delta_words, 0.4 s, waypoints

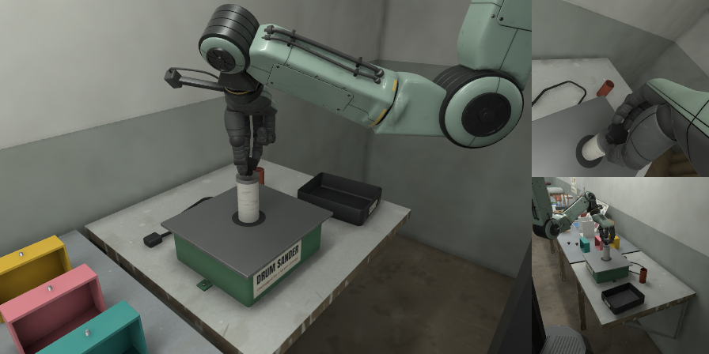R -38 271 641, 0 100 0, 23 0 97, 35, tips 19 27 149, 31 81 150, 8 81 150, -13 49 79. Base. Camera 404, 0 43 90, 100 0 0

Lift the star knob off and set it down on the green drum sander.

R up 1 ccw 17 close 17t503536488i498484495m499484494r500500494 B500500500
